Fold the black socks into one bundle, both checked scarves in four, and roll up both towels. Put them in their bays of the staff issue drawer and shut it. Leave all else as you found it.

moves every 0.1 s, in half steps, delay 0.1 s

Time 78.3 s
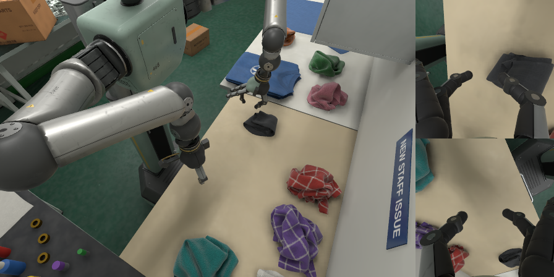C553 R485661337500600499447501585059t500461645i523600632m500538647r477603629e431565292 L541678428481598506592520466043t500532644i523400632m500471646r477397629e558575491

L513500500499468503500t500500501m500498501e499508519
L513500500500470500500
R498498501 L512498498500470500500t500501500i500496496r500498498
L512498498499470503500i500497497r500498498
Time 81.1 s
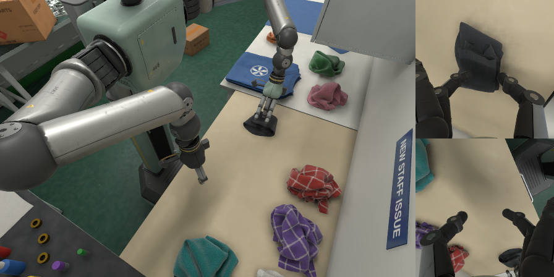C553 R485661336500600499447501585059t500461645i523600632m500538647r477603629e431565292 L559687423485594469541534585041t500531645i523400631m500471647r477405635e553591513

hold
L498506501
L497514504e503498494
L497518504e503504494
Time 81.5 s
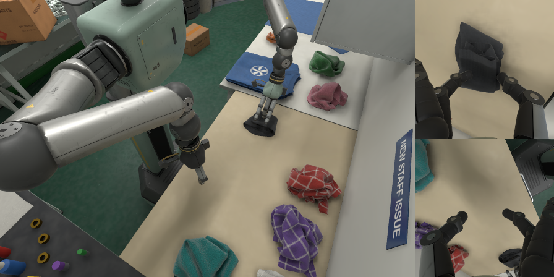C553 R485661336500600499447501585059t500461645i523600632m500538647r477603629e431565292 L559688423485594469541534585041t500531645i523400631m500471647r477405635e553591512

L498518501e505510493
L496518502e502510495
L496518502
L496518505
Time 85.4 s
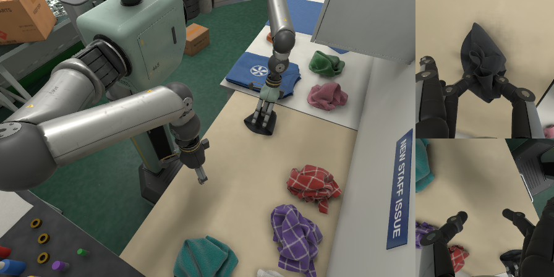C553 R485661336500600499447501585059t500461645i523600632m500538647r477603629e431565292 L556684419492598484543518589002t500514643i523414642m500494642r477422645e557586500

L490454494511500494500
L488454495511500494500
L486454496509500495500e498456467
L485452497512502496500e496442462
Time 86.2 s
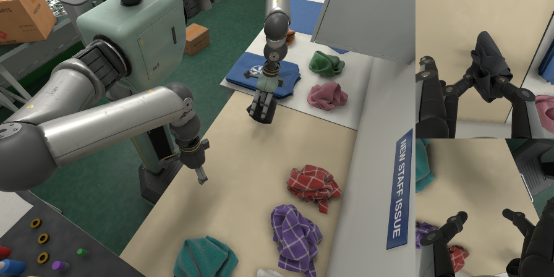C553 R485661336500600499447501585059t500461645i523600632m500538647r477603629e431565292 L552664417500600499544501590002t500514643i523414642m500494642r477422645e556566487

hold
hold
hold
hold
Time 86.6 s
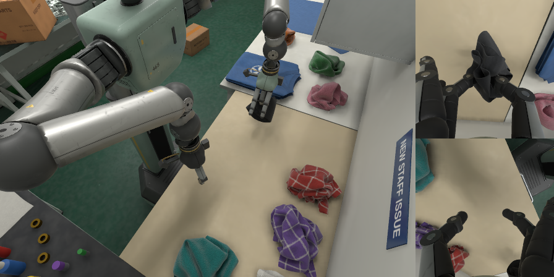C553 R485661336500600499447501585059t500461645i523600632m500538647r477603629e431565292 L551663417500600500544500590002t500514643i523414642m500494642r477422645e556564486

L498498501
L498498501
hold
hold
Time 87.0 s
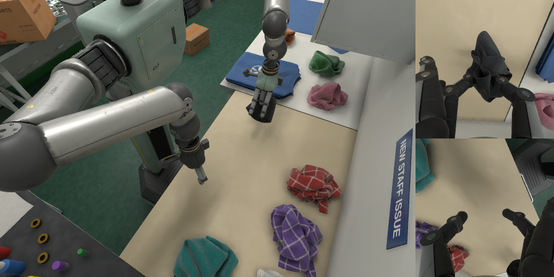C553 R485661336500600500447501585059t500461645i523600632m500538647r477603629e431565292 L551663417500600500544500590002t500514643i523413642m500494642r477422645e556565486

Rt500499500m500501500r500500501
Rt500492502i500498501m500507502r500495505
Rt500480503i500489507m500517502r500485511
Rt500471502i500480512m500529501r500476516
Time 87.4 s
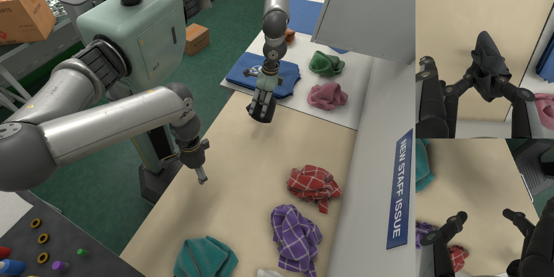C553 R485661336500600500447501585062t500460645i523599632m500540647r477602629e431565292 L551663417500600500544500590002t500514643i523413642m500494642r477422645e556565486

Rt500469498i500484509m500529498r500480512
Rt500480497r500484508
hold
Rt500495498
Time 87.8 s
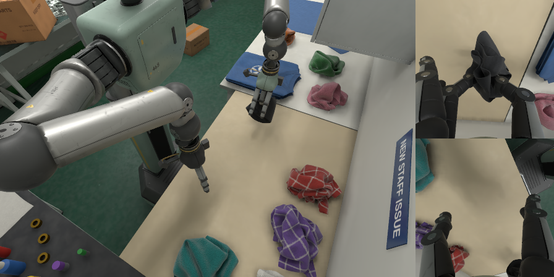C553 R485661336500600500447501585124t500429647i523576648m500571647r477579645e431565292 L551663417500600500544500590002t500514643i523413642m500494642r477422645e556565486

Rt500497499i500504497
Ri500505497
Ri500505497
Ri500505497 B498500500
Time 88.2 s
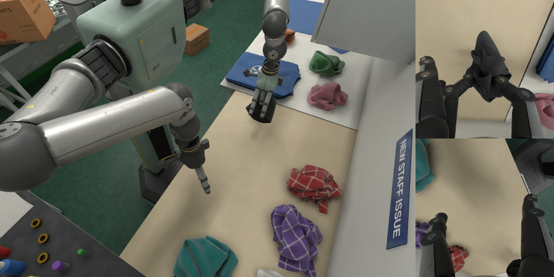C553 R485661336500600500447501585126t500424645i523573649m500573646r477574647e431565292 L551663417500600500544500590002t500514643i523413642m500494642r477422645e556565486

B497500500
Ri500505497 B495500500
Ri500505497 B494500500
Ri500505497 B493500500
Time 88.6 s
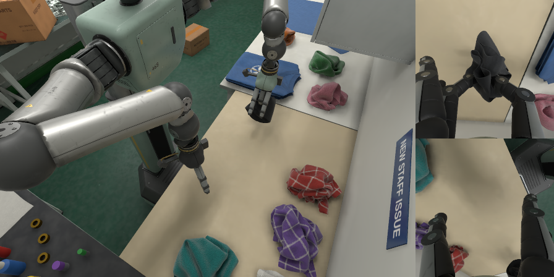C553 R484661337500600500447501585126t500424645i523573649m500574646r477574647e430565293 L550663418500600500544500590002t500514643i523413642m500494642r477422645e555565487

Ri500505497 B493500500
Ri500505497 B492499500
Ri500505497 B491499500
Ri500505497 B490500500
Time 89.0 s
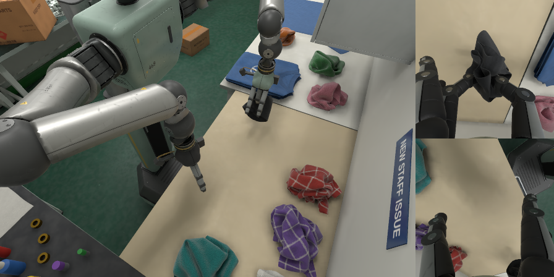C553 R481661338500600499447501585126t500424645i523573649m500574646r477574647e427565294 L547663419500600500544500590002t500514643i523413642m500494642r477422645e552565488

Ri500505497 B489500500
Ri500505497 B489500500
Ri500505497 B490499500
Ri500505497 B490499500
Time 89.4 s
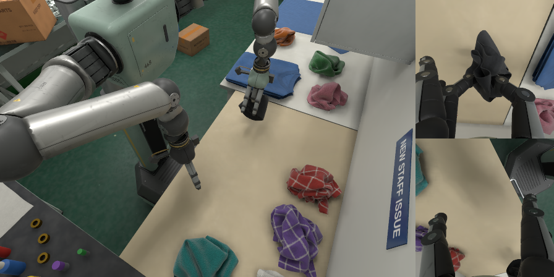C553 R477661340501600499447501585126t500424645i523573649m500574646r477574647e423565296 L543663421500600500544500590002t500514643i523413642m500494642r477422645e548565490

Ri500505497 B490500500
Ri500505497 B490500500
Ri500505497 B491500500
Ri500505497 B492500500
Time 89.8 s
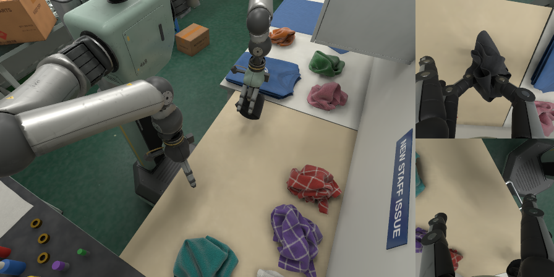C553 R473661342500600500447501585126t500424645i523573649m500574646r477574647e419565298 L539663423500600500544500590002t500514643i523413642m500494642r477422645e544565492

Ri500505497 B493500500
Ri500505497 B494499500
Ri500505497 B494499500
Ri500505497 B495500500
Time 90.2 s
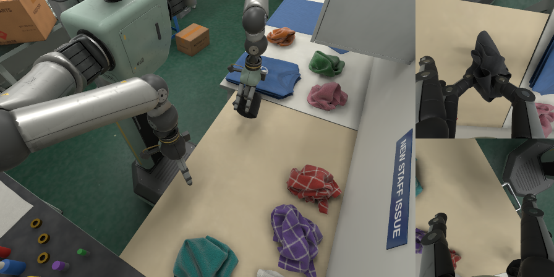C553 R470661344501600499447501585126t500424645i523572649m500574646r477574647e417565299 L536663425500600500544500590002t500514643i523413642m500494642r477422645e541565494

Ri500505497 B497500500
Ri500505497
Ri500505497
Ri500505497 B499500500
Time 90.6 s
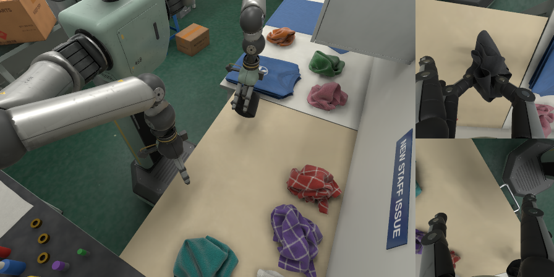C553 R469661344501600499447501585126t500424645i523572649m500574646r477574647e415565300 L535663425500600500544500590002t500514643i523413642m500494642r477422645e540565494

Ri500505497 B497500500
Ri500505497 B496500500
Ri500505497 B495500500
Ri500505497 B494500500
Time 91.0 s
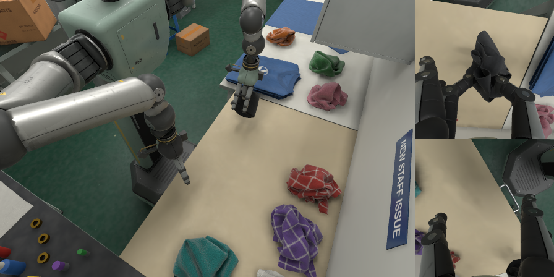C553 R468661345500600500447501585126t500424645i523572649m500574646r477574647e414565300 L534663425500600500544500590002t500514643i523413642m500494642r477422645e539565495

Ri500505497 B493500500
Ri500505497 B492500500
Ri500505497 B491499500
Ri500505497 B491499500
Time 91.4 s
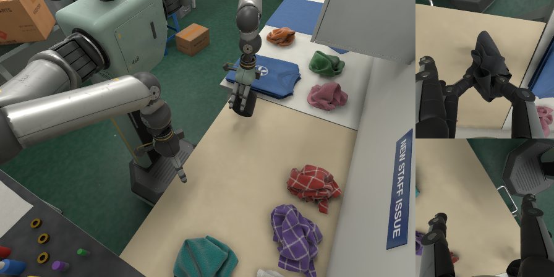C553 R466661346500600500447501585126t500424645i523572649m500574646r477574647e412565302 L532663427500600500544500590002t500514643i523413642m500494642r477422645e536565496

Ri500505497 B490500500
Ri500505497 B490500500
Ri500505497 B489500500
Ri500505497 B490499500
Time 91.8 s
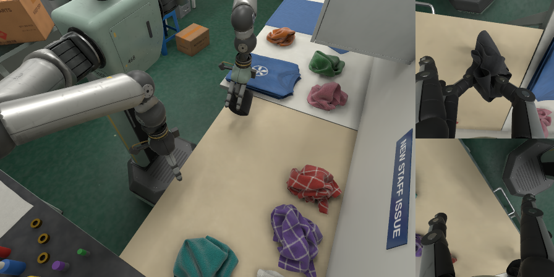C553 R462661348500600500447501585126t500424645i523571650m500574646r477574647e408565304 L528663429500600500544500590002t500514643i523413642m500494642r477422645e532565498

Ri500505497 B490499500
Ri500505497 B490500500
Ri500505497 B490500500
Ri500505497 B491500500
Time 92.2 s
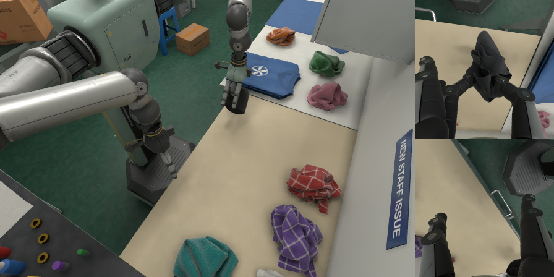C553 R458661350501600500447501585126t500424645i523571650m500574646r477574647e404565306 L524663431500600500544500590002t500514643i523413642m500494642r477422645e528565500

Ri500505497 B492500500
Ri500505497 B494500500
Ri500505497 B495499500
Ri500505497 B496499500
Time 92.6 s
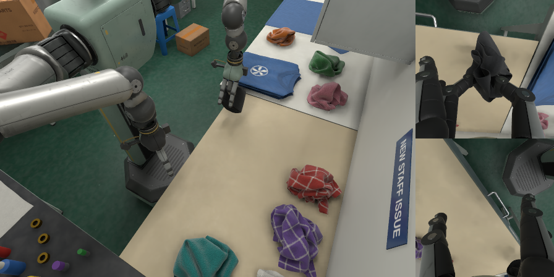C553 R454661351501600499447501585126t500424645i523571650m500574646r477574647e401565307 L520663432500600500544500590002t500514643i523413642m500494642r477422645e525565501

Ri500505497 B497500500
Ri500505497 B498500500
Ri500505497
Ri500506496 B499500500
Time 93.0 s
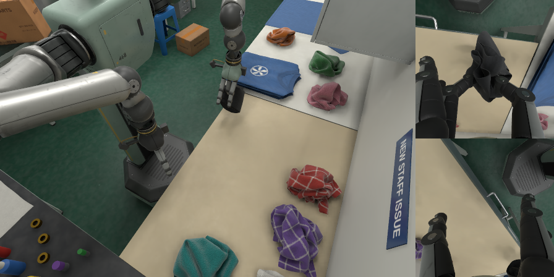C553 R453661352500600500447501585126t500424645i523571650m500574646r477574647e399565308 L519663433500600500544500590002t500514643i523413642m500494642r477422645e524565502

Ri500505497 B498500500
Ri500506496 B496500500
Ri500505497 B495500500
Ri500506496 B494500500
